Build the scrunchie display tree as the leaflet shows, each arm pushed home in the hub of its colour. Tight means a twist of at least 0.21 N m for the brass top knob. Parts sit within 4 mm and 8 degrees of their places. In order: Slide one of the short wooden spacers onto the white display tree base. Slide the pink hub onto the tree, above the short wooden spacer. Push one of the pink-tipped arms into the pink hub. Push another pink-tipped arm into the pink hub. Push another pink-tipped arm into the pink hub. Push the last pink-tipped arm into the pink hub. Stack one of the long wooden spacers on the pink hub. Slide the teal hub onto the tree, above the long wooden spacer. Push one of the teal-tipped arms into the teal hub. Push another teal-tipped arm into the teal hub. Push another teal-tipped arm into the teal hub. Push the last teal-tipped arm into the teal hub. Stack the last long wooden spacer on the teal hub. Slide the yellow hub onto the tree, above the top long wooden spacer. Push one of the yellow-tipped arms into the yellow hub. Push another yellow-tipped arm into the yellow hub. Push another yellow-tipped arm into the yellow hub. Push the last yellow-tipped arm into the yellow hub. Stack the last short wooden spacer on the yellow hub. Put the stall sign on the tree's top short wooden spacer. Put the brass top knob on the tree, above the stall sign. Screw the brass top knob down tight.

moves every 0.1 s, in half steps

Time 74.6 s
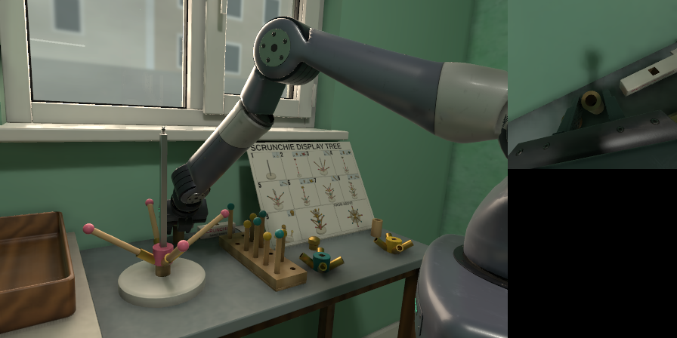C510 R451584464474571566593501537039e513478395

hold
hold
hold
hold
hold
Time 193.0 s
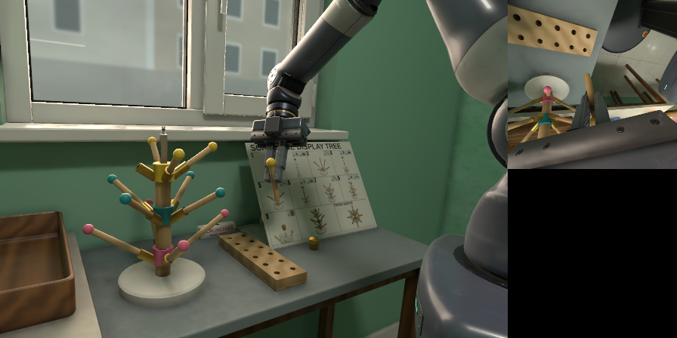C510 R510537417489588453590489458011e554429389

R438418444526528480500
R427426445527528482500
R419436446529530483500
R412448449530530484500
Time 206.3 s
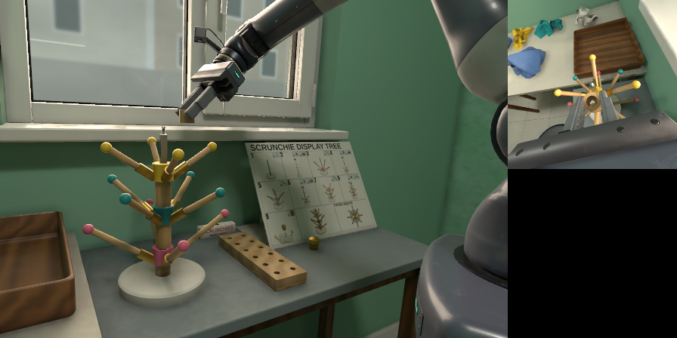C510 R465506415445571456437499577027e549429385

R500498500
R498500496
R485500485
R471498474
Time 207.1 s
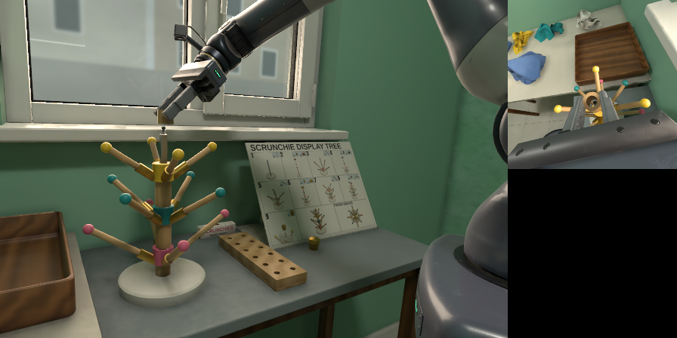C510 R456507408445570455436499577027e545430383

R498516496
R502518499
R502518499
R502520499
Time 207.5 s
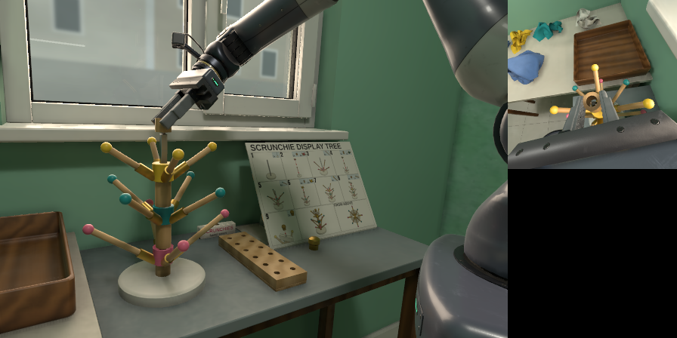C510 R455511407445570455437499577027e544432383

R502522499
R502528499
R503544501
R503554501
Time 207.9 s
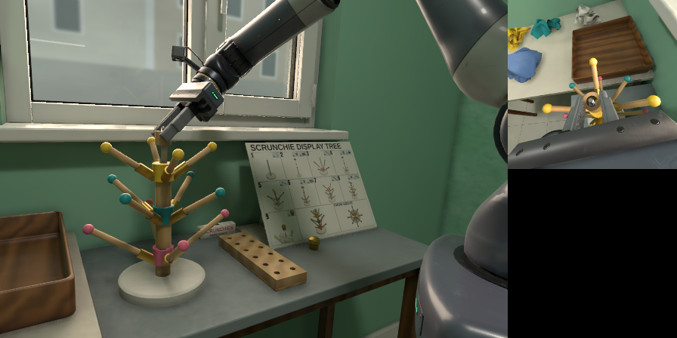C510 R455517407445570455436499577027e542434385

R502546499
R502528499
R502512499
hold
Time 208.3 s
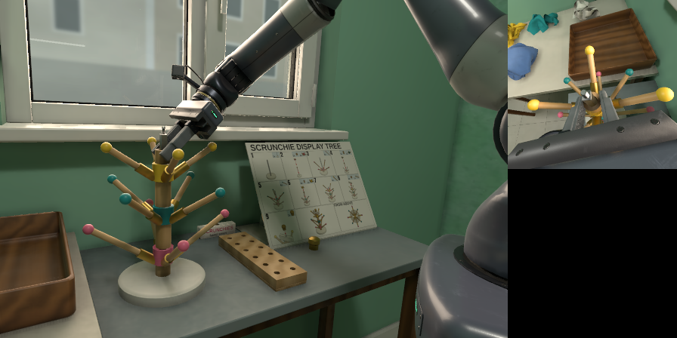C510 R455526407445570455437499577027e539436387

hold
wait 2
R502500499500500500519
hold
hold
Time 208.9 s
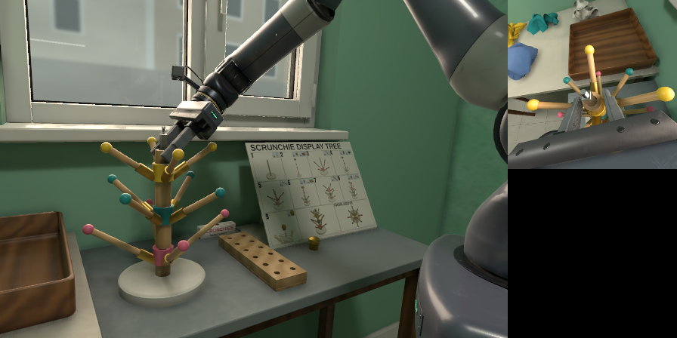C510 R455526407445570455437499577042e539437387

hold
R502484499
R502462499
R504450498
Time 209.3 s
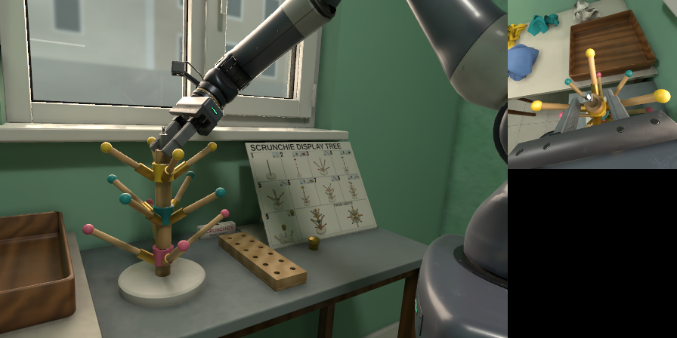C510 R455522407445570455437499577046e540435386

R502448499
R502460499
R502480499
hold
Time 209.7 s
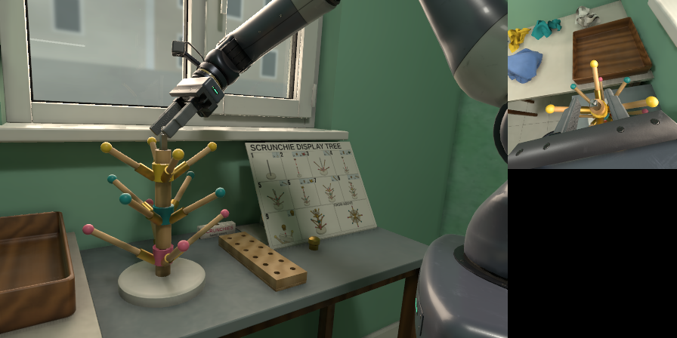C510 R455514407445570455437499577046e543432384

hold
R502498499
R509500505500500500493
R520506515
R542504525
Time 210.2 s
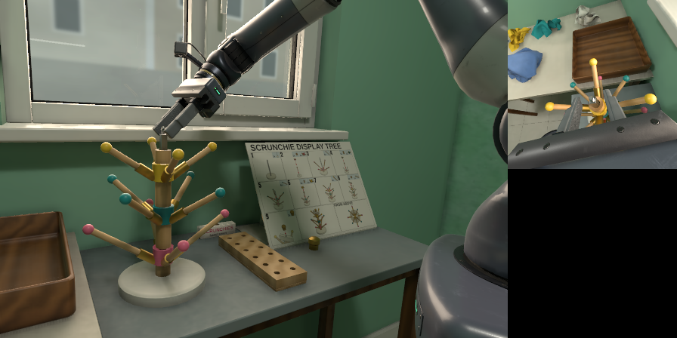C510 R457515409445570455437499577039e543433385

R566498530
R588488535
R603484540
R607486544503502497500
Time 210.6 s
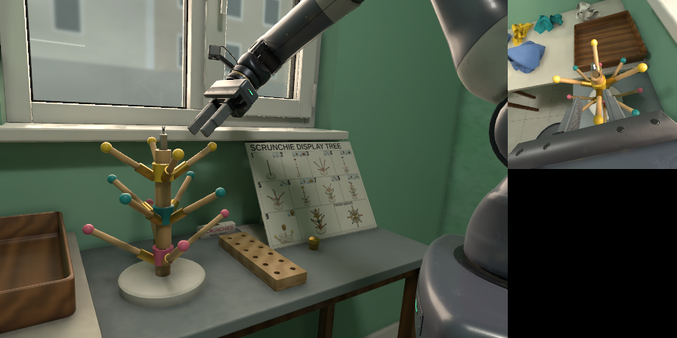C510 R474514417444570455437499577039e552429387

R607494553509504490500
R598508568518508481500
R586528585527514473500
R562548595538518468500
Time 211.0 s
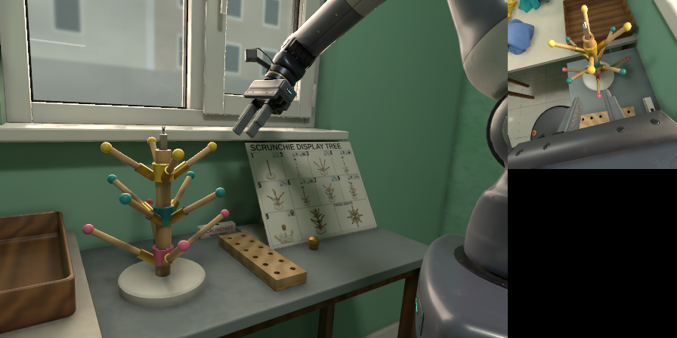C510 R495516431451581468442497581039e561426387

R533568599544518465500
R505580601547518468500
R484584592549514472500
R470586585548510474500
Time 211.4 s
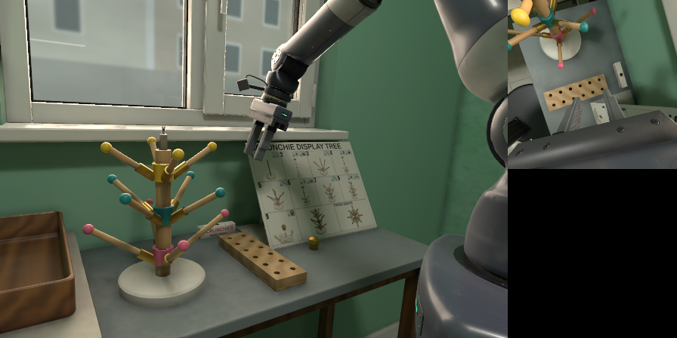C510 R498532452470595502450482585039e555430392

R458588578544508481500
R450588570534504487500
R447588563523500492500
R446590555514500496500
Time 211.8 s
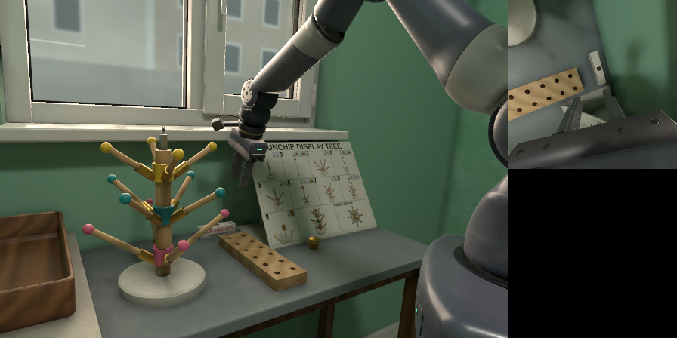C510 R489551468481595526450468580039e542444400

R445594548
R448592541
R457586532
R468570521
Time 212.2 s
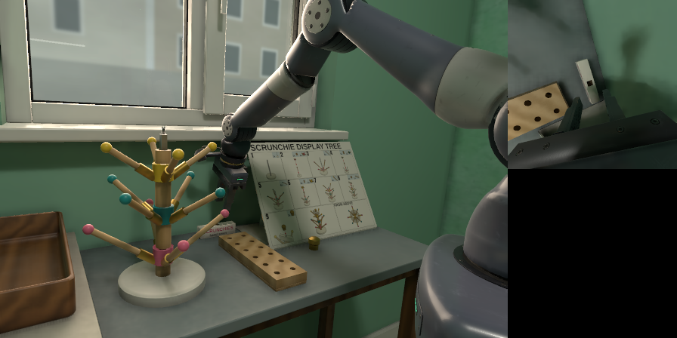C510 R479568476482594528450467580039e533464409

R481550511
R491528504
R498510501503500501500
hold
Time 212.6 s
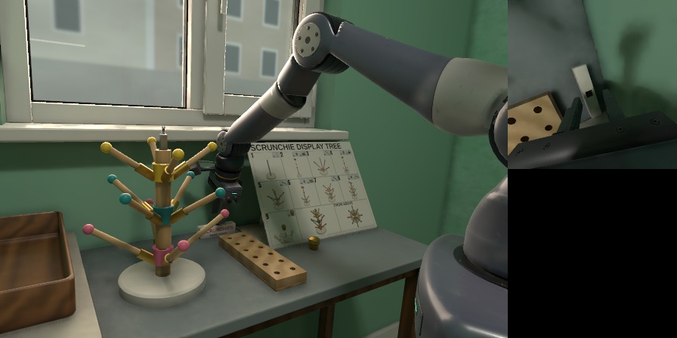C510 R476578479482594529450466579039e530471411

hold
hold
R498520501
R497540503
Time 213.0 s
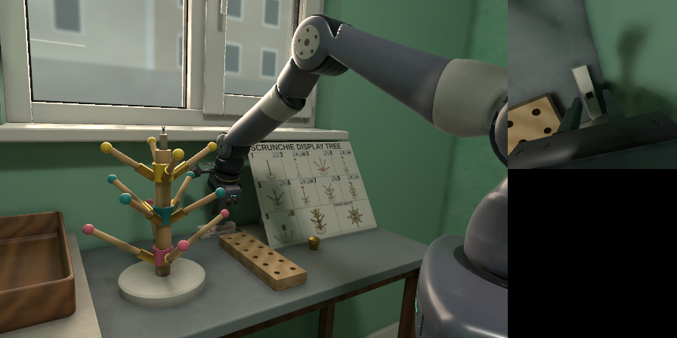C510 R475581479482594529450465579039e530472411

R497546503
R500534504
R501518502
hold
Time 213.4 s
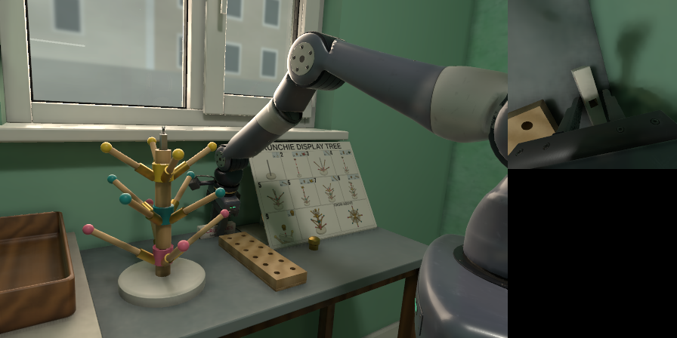C510 R475587480481594529450465579039e529479413

hold
R500498500500500500461
hold
hold
hold
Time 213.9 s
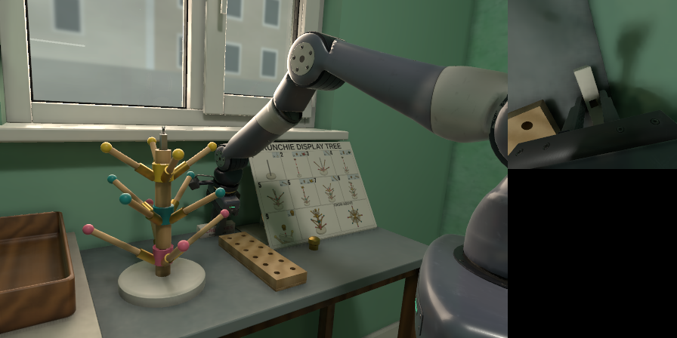C510 R475587480481594529450465579024e529479412

hold
hold
R502496499
R502484499
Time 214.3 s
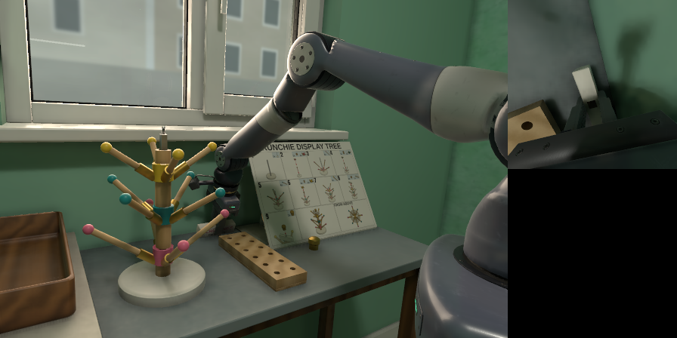C510 R475587480482594529450466579024e529479413

R505466496498500501500
R514442487496500500500
R526424475492502497500
R536406458489504496500
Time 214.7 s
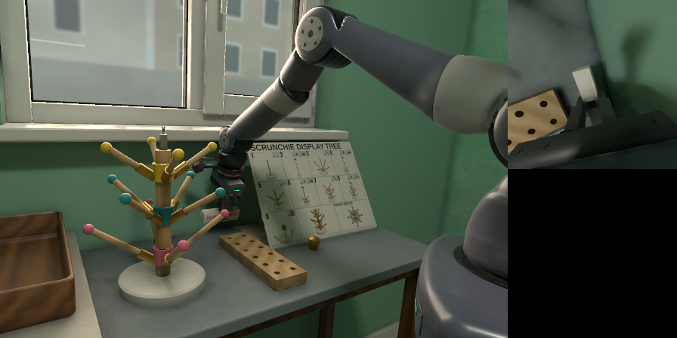C510 R479574476483595526450469581024e531469410

R541400445484502494500
R541394434483502492500
R536394429481504491500
R528396424480502489500
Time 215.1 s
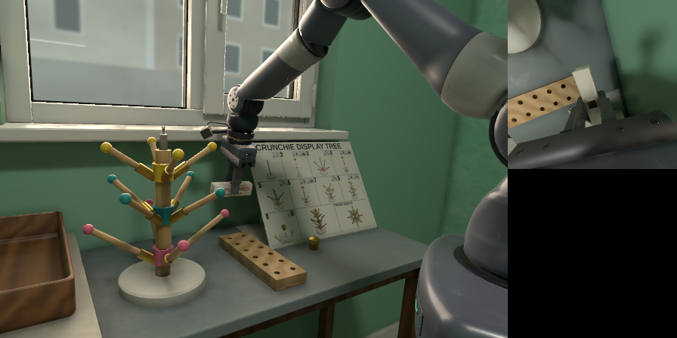C510 R487551462488598514451482585024e539449402

R518398422481502487500
R506396421484502488500
R497398418486500489500
R484400415487500490500
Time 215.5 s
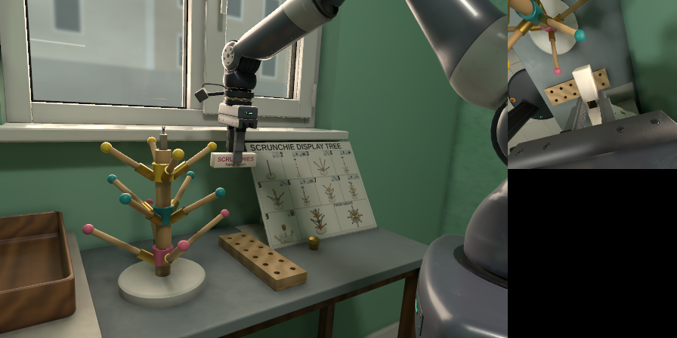C510 R487530445497600503450496587024e543436390

R472404416490500493500
R457412418496500495500
R448418418
R445434421
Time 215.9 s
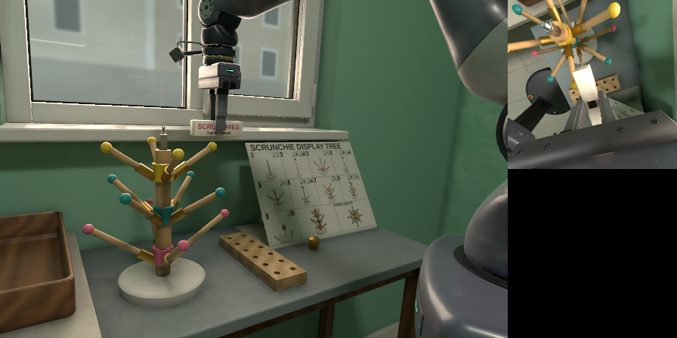C510 R479513429500600501450499587024e543430379

R449450429
R462474445
R479492461
R491500480
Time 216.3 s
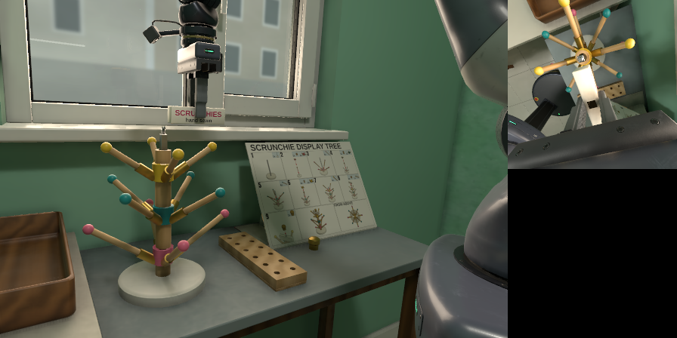C510 R471507417500600500450500587024e541429374

hold
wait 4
R503500501
hold
hold
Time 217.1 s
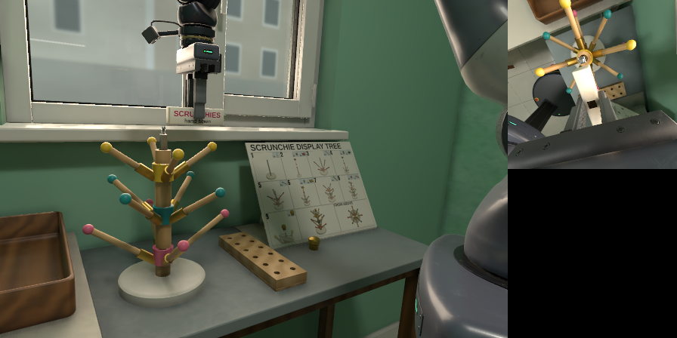C510 R470507416500600500450500587024e541429373

hold
R486498489
R467498480
R452500471
R447498469
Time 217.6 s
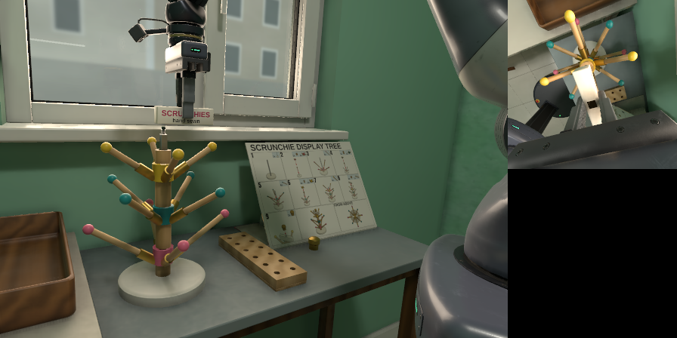C510 R464507413500600500450500587024e537431373

R457500473
R472502482
R487508490
R497512497
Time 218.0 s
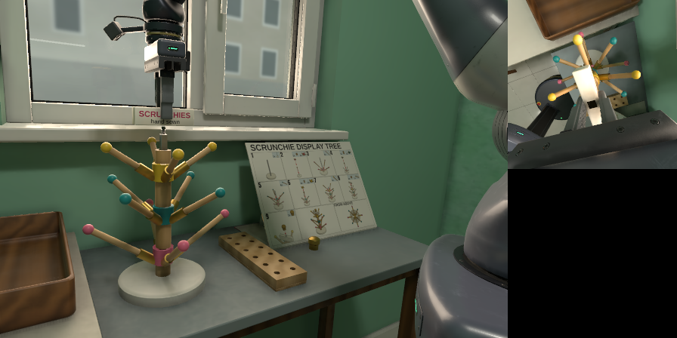C510 R457508408500600500450500587024e532434372

R503516501
R503518501
R503518501500502500500
R504518498
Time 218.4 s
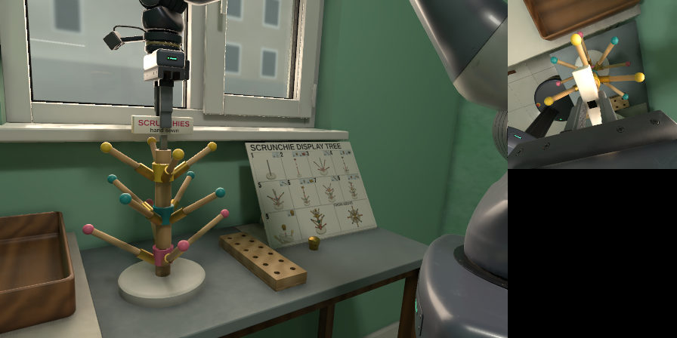C510 R457512408500600500450500587024e531435372

R504522498
R503530501
R503528501
R503520501
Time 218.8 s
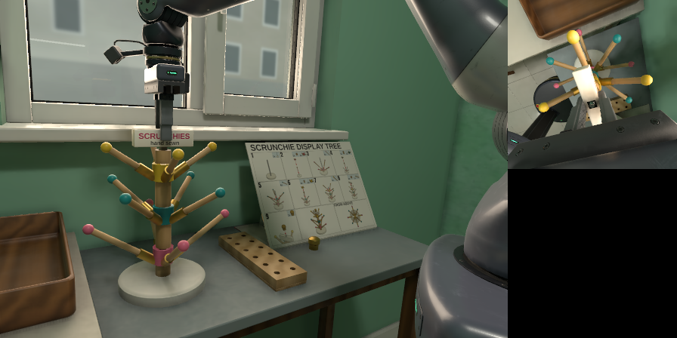C510 R457518408500600500451500587024e530436373

R502510499
hold
hold
R502500499500500500524
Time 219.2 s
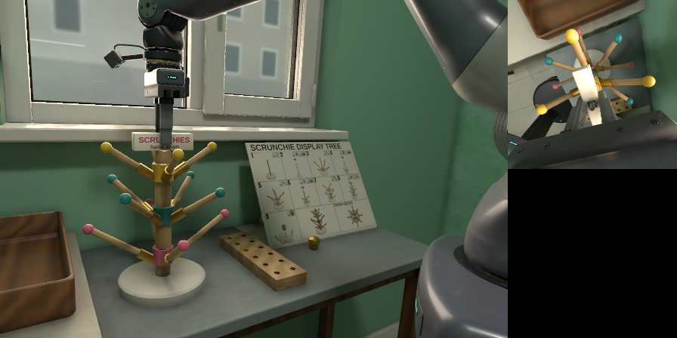C510 R457520408500600500451500587024e530437373

hold
hold
hold
hold
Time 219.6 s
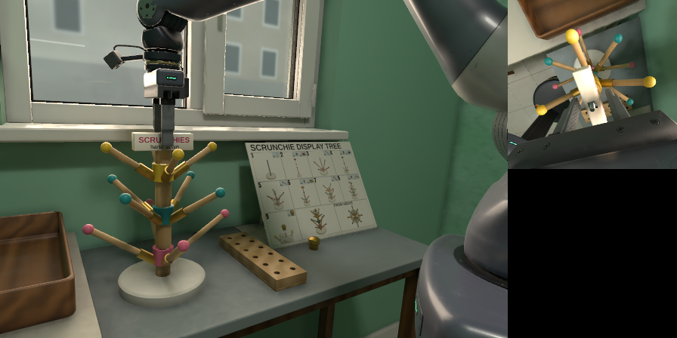C510 R457520408500600500451500587048e530437373

hold
R503488501
R503470501
R514454507500496500500
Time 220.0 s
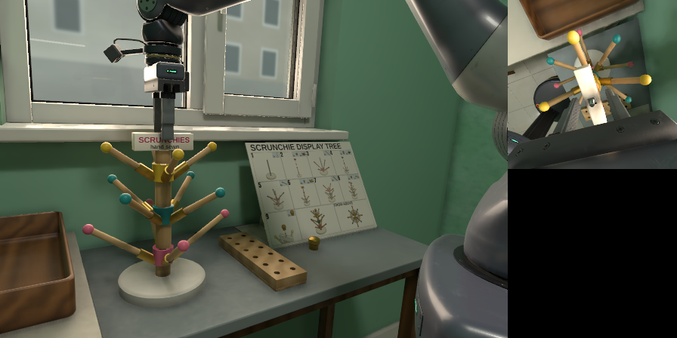C510 R457516409500600500450500587048e530436373

R535444520500492500500
R563460538500486500500
R587496553500478500500
R602526562500472500500
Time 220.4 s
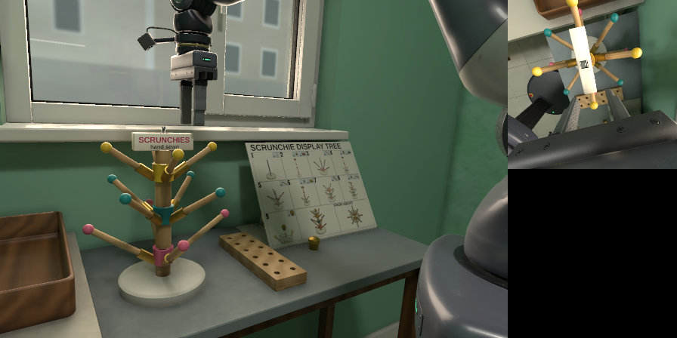C510 R471511418500600500440500580048e539430374

R602540562500468500500
R599546561500464500500
R599552561500462500500
R596556558500460500500
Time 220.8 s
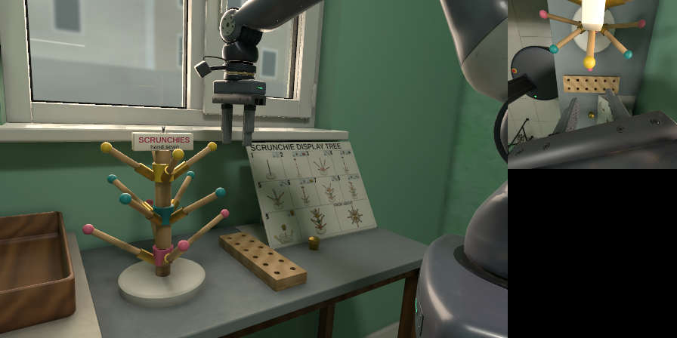C510 R493522431499600500420499561048e548427379

R593560557500458500500
R592564555500458500500
R590566556500458500500
R588570555502458499500
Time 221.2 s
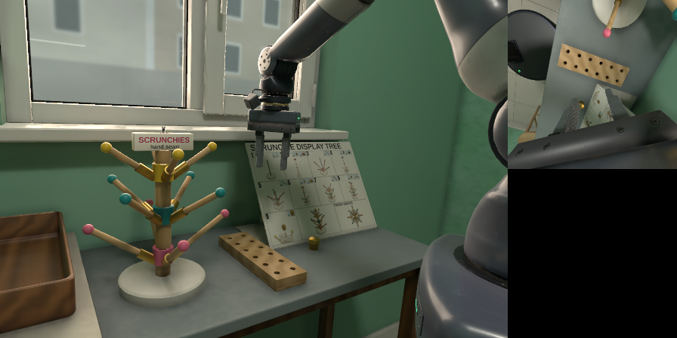C510 R512536444499600500406499533048e553429387

R587572553502458499500
R585578550502460499500
R578580548502462499500
R575588546500464500500
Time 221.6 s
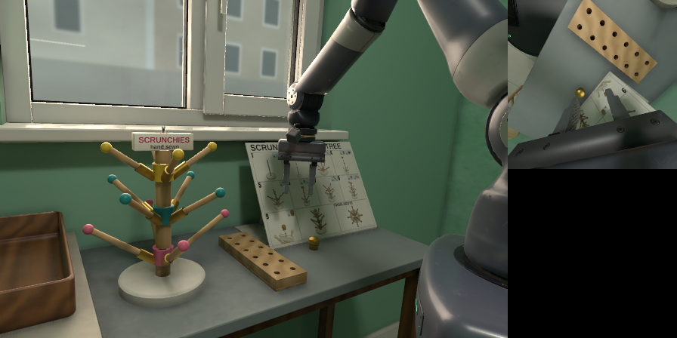C510 R528552454499600500400499507048e557435400

R569592542500466500500
R560596537502470499500
R545592528502476499500
R529576516502484499500
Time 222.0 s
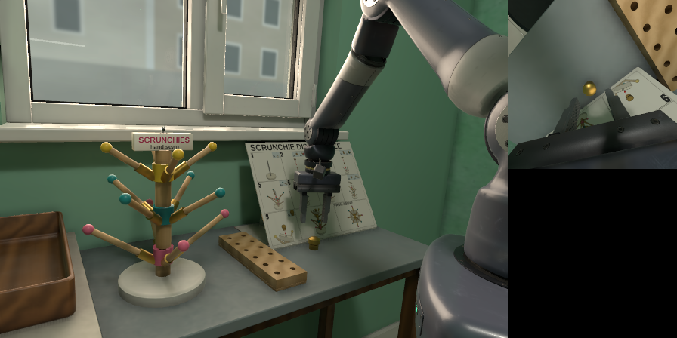C510 R541575463499600500401499484048e560448413

R514554507500490500500
R505532502
hold
R499500498502500499500
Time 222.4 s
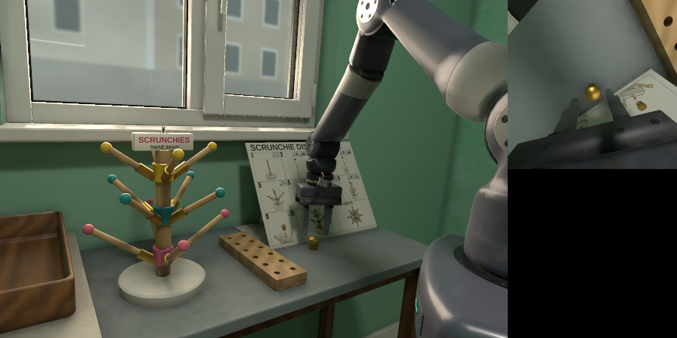C510 R543581463499600500402499481048e560453417

hold
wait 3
R499498498
hold
hold
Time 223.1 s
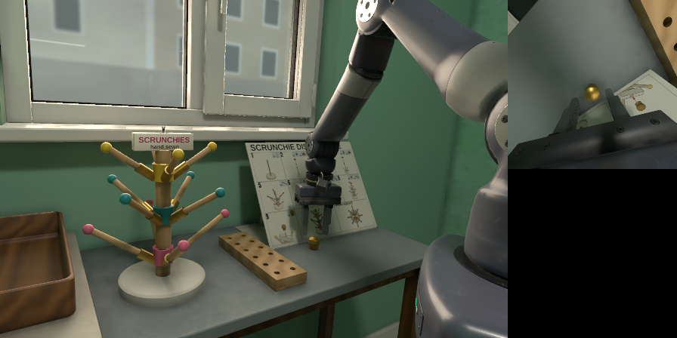C510 R542581463500600500402500481048e559453417

hold
R502512499
R502528499
R501532497
R501526497
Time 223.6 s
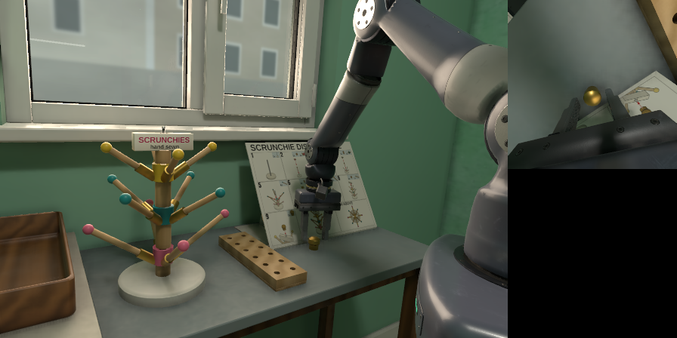C510 R542585463500600500402500481048e559456419

R499516498
hold
hold
hold
R502498499500500500460
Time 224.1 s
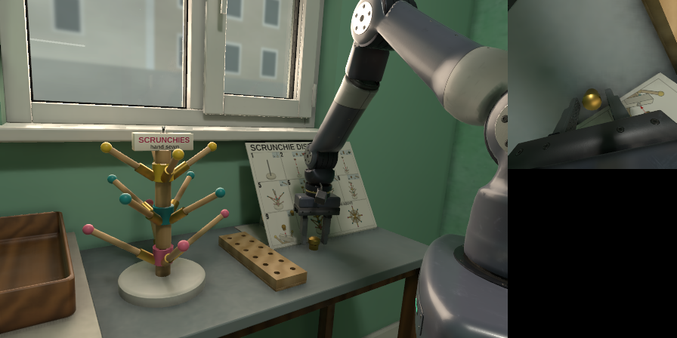C510 R542587463500600500402500481048e558458420

R502498499500500500460
R502498499500500500460
R502498499500500500465
hold
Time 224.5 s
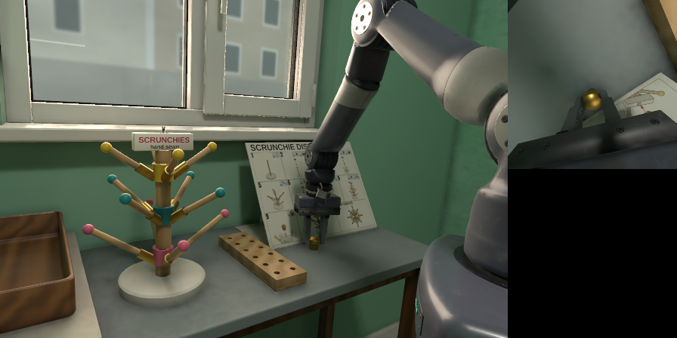C510 R542587463500600500402500481031e559458420

hold
R499490498500498500500
R499476498
R494456496500488500500
